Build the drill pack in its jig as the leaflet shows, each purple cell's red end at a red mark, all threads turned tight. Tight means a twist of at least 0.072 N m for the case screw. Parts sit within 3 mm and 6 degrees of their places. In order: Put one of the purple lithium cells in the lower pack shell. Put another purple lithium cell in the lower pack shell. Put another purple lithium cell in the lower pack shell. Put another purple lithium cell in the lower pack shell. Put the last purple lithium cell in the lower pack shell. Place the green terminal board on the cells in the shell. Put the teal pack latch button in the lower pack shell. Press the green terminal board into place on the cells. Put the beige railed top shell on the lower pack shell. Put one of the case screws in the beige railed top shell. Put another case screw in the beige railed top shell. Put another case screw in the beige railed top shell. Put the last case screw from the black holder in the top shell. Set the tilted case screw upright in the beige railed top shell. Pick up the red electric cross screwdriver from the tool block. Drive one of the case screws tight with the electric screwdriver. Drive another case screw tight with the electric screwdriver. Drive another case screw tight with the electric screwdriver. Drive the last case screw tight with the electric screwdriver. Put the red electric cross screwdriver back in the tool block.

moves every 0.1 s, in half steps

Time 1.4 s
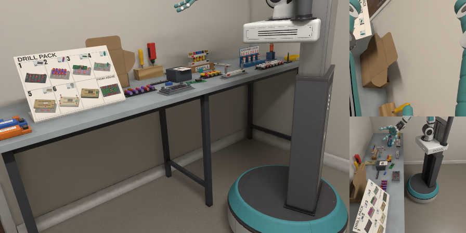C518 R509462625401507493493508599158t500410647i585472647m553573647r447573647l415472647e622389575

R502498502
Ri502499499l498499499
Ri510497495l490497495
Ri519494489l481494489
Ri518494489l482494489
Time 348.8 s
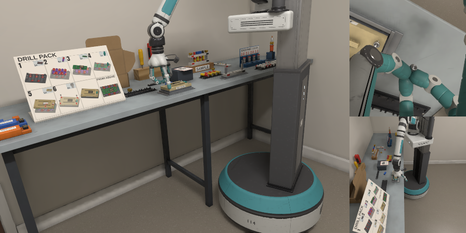C518 R482567582500600500400500491000t500493632i594470643m506506633r494505633l402468641e544425599

R523498519500550500500
R523498519500550500500
R523498519500552500500
R523498517500552500500
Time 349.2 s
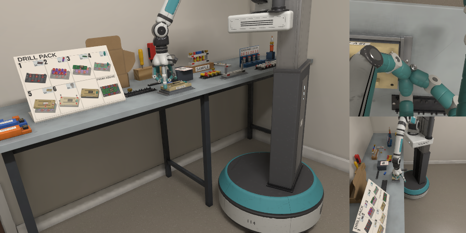C518 R486567586500600500405500530000t500493632i594470643m506506633r494505633l402468641e545422600

R523498517500550500500
R523498519500550500500
R523498519500550500500
R523498519500550500500
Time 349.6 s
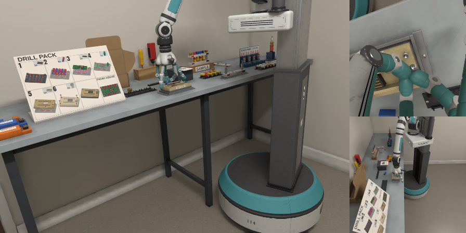C518 R491567590500600500423500564000t500493632i594470643m506506633r494505633l402468641e546420602

R525496518500550500500
R523496519500552500500
R523498519500552500500
R523500517500550500500
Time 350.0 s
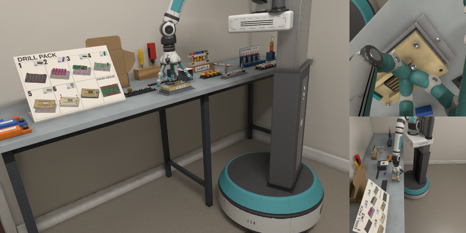C518 R496567594500600500454500589000t500493632i594470643m506506633r494505633l402468641e547417604

R521500515500546500500
R516504512500530500500
R509506505500512502500
R504508501
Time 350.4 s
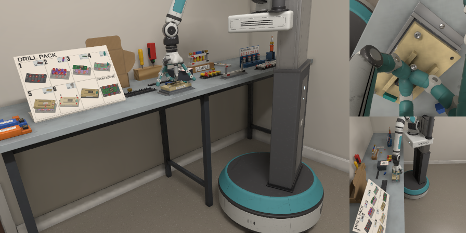C518 R498569596499600500472500596000t500493632i594470643m506506633r494505633l402468641e547417606

R502508500500500500500
hold
hold
hold
R504502499
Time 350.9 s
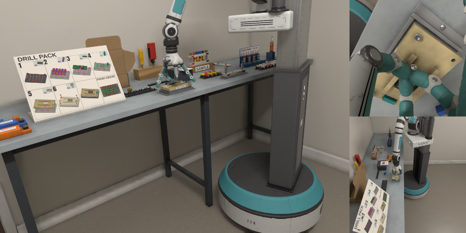C518 R498570596500600500472500596000t500493632i594470643m506506633r494505633l402468641e547418605

R504508499
R504508499
R504508499
R502506500
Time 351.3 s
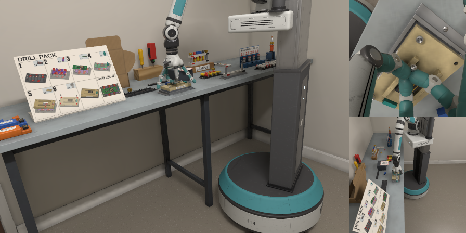C518 R498572596500600500472500596000t500493632i594470643m506506633r494505633l402468641e546419605

R502502500t500503499m496496496
R502500500
R502502500m496498497
Rm496498497
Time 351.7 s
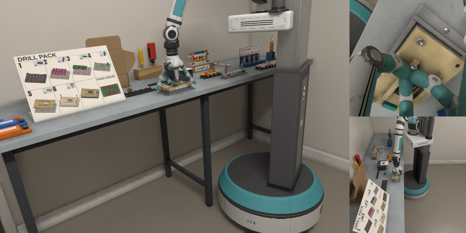C518 R498573596500600500472500596000t500493633i594470643m506506633r494505633l402468641e545420605

Rt500503497
hold
hold
hold
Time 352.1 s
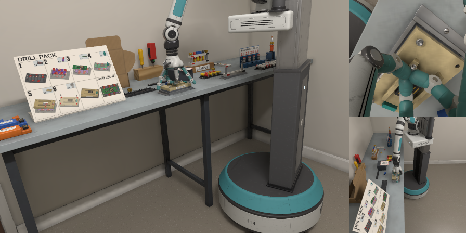C518 R498573596500600500472500596000t500493632i594470643m506506633r494505633l402468641e545420605

R504498499
hold
hold
hold
Rt500502499m498499499r502499499l498499499
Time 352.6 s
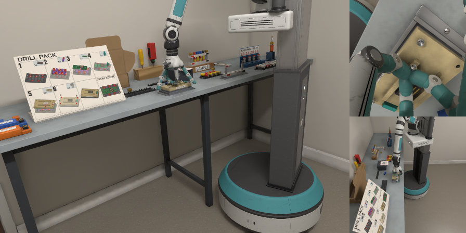C518 R498573596500600500472500596000t500493632i594470643m506506633r494505633l402468641e545420605

Rt500501500m500499500r500499500l499500500
Rt500499500m500501500r500501500
Rm501501500r499501500
Rt500498500m501502500
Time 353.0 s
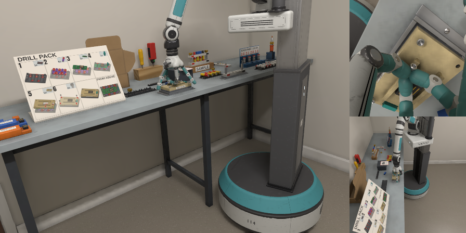C518 R498573596500600500472500596002t500492633i594470643m507507633r493506633l402469641e545420605

Rt500496500i506498496m501503500r499503500l495498496
Rt500493500i512496492m502505500r498506500
Ri513496491m501504500r498507500l489496492
Ri511496492m501503500r499505500
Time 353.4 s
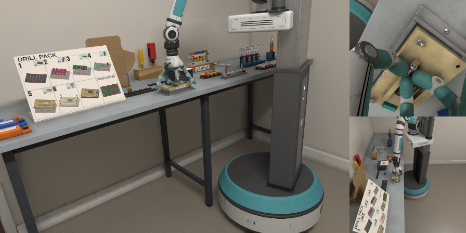C518 R498573596500600500472500596011t500486633i603467637m509511633r491510633l401468640e545420605

Ri508497494r500502500l492497493
Ri506498495l491497492
Ri504499496l492497493
hold
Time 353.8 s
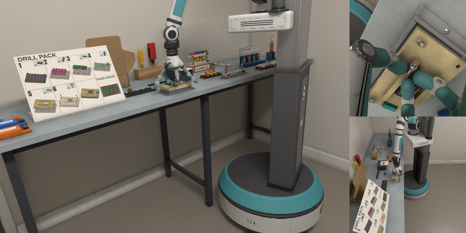C518 R498573596500600500472500596014t500485633i611464631m509512633r491512633l392465634e545420605

Rl494498494
Rl498499497
hold
Rl497499497
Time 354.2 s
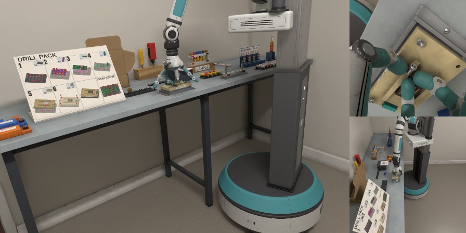C518 R498573596500600500472500596014t500485633i612464629m509512633r491512633l390464632e545420605

R502494500l496499496
R502490500l496499496
R502482502l496499496
R504470501
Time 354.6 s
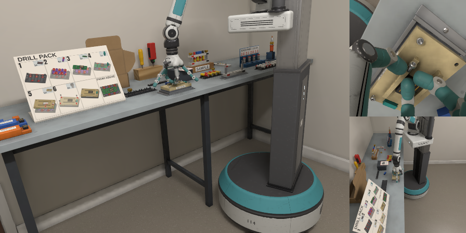C518 R498571596500600500472500596014t500485633i612464629m509512633r491512633l390464632e546418605

R504462501
R504458499
R502468500
R502484500
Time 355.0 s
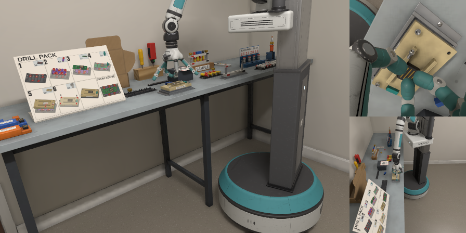C518 R498563596499600500472500596014t500485633i612464629m509512633r491512633l389464631e550413606

hold
R502498502
hold
Rt500481507i495501504m502504505r498503505l495498495
Ri485505511r491512507l507502506
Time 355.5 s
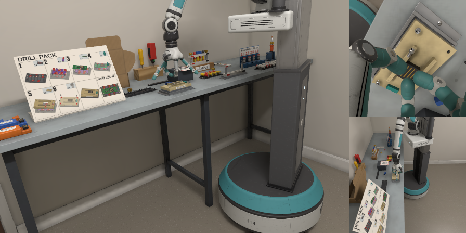C518 R498563596500600500472500596017t500482634i612464629m509512634r491513634l388464630e550413606

Rt500482506i485505511r491512507l509503508
Rt500488503i484505510m502503505r491512507l515505512
Ri484505509m502503504r491513505l515505511
Ri483505508m502503504r490513504l516505510
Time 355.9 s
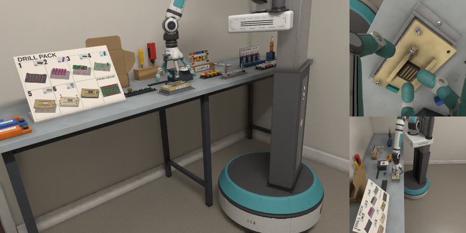C518 R498563596500600500472500596045t500462641i594470642m512517640r481527643l401468641e550413606

Ri483506507m503504504r491513504l512504507
Rt500499500i483506506m503504504l509503505
Rt500497502i483506505m503504504r496505502l508503503
Rt500491505i484505503m502503503l505502502
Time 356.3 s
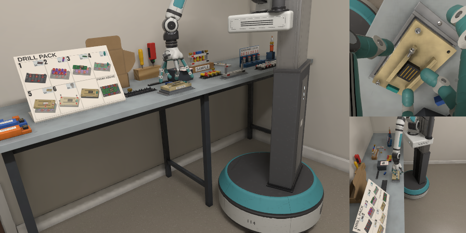C518 R498563596500600500472500596060t500460641i574476650m515521645r472539646l414472648e550413606

hold
Ri492502500l506502502
Rt500498501i493502499
Ri494502499m496494501
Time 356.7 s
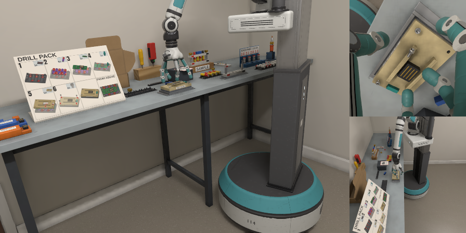C518 R498563596500600500472500596068t500451646i561480651m517523647r471539647l421474650e550413606

Ri494502499m491487493l504501501
Ri494502499m491487493l504501500
Ri494502499m491487492
Ri494502498m491488491l504501500
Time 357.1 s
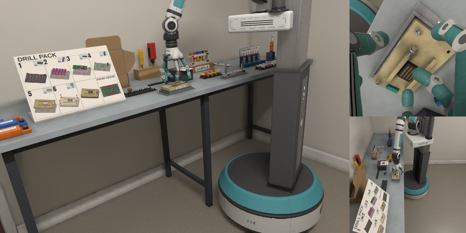C518 R498563596500600500472500596058t500451646i554482650m508510641r471539647l426476651e550413606

Ri495502498m492489490l506502500
Ri495502498m492489489l507502501
Ri496501498m493490489l507502500
Rm493491488l506502500
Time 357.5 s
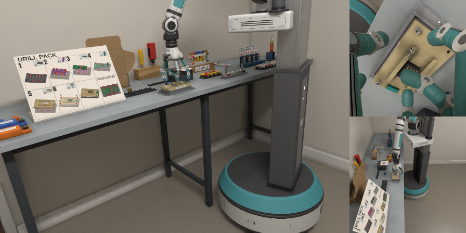C518 R498563596500600500472500596051t500451646i548484647m498498629r471539647l433478652e550413606

Rm493491488l505502500
Rm494492487l506502499
Rm495493487l505502499
Rm495493486l505502499
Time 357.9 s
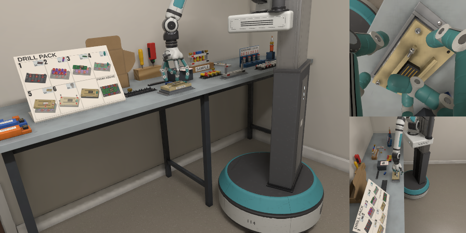C518 R498563596500600500472500596059t500451646i546485646m491488614r471539647l440481651e550413606

Rm496494486r504494502l506502499
Rm497496488l506502499
Rm499498491r510487496l506502498
Rm500500493r510487495l505501498
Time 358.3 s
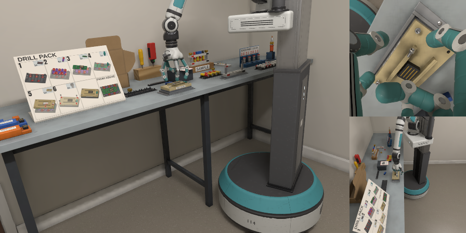C518 R498563596500600500472500596059t500451646i546485646m487482600r475533648l447483650e550413606

Rm500501494r510487495l505501498
Rm500501495r509487494l505502498
Rr509488493
Rr509488492
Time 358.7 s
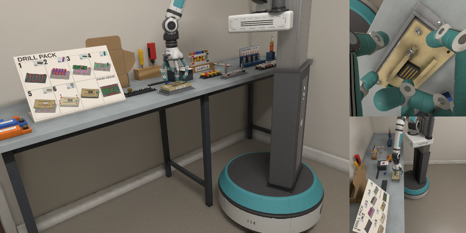C518 R498563596500600500472500596045t500451646i546485646m487483594r487517640l452485647e550413606

Rr508489491
Rr508489491
Rr507490490
Rr507490489
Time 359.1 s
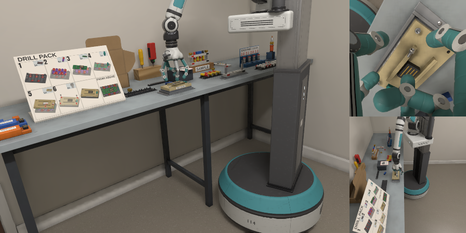C518 R498563596500600500472500596035t500451646i546485646m487483593r497505630l453485647e550413606

Rr507491489
Rt500514502r506492488
Rt500511504r506492488
Rt500517500r505493487
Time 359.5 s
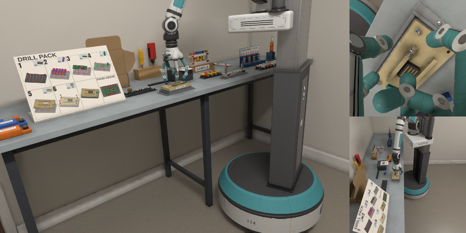C518 R498563596500600500472500596028t500460648i546485646m487483592r503496618l453485647e550413606

Rt500527490r505493487
Rt500530487r505493487
Rt500526487m501501504r504494487
Rt500520488r504494487
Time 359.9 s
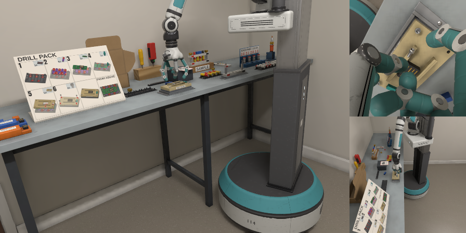C518 R498563596500600500472500596012t500491638i546485646m487482587r506492613l453485647e550413606

Rt500518488r504494487
Rt500518485r504494486
Rt500518481
Rt500518479
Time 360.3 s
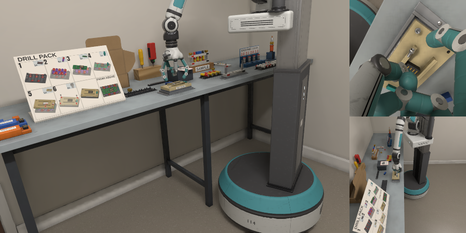C518 R498563596500600500472500596011t500505629i546485646m487482586r507491611l453485647e550413606

Rt500518478
Rt500517478r503494487
Rt500517477i493502502l509502502
Rl507502502
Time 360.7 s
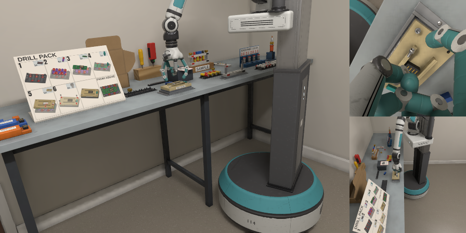C518 R498563596500600500472500596011t500507629i544485647m486482586r508492610l456486648e550413606

Rt500517477i493503502l507502502
Rt500517476i493503502l508503501
Ri492503501l509503500
Rt500517475i490503500l510503500
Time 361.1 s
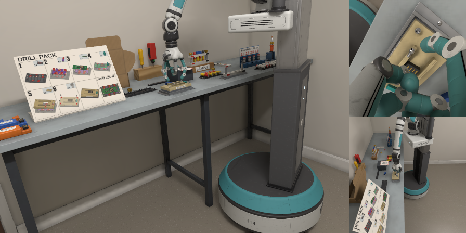C518 R498563596500600500472500596012t500508629i536489650m486482586r508493610l465489649e550413606

Ri489504499r502493488l511504499
Ri488504498r502493488l511504498
Rt500517476i488504498l511504498
Rt500517476
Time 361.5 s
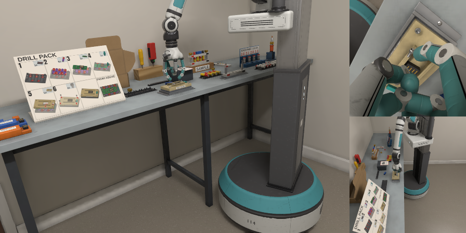C518 R498563596500600500472500596012t500508629i522493648m486482586r508493610l477493648e550413606

Rt500517475
Rt500517476
Rt500518478r502494489
R500498498500486498500
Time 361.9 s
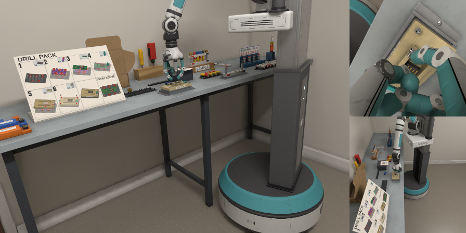C518 R498563596500600500470500596013t500510629i519494647m486482586r508493610l480494647e550413606

R497498496503462493500t500518478
R497498496503444493500
R499500496501438496500
R500500498502438500500
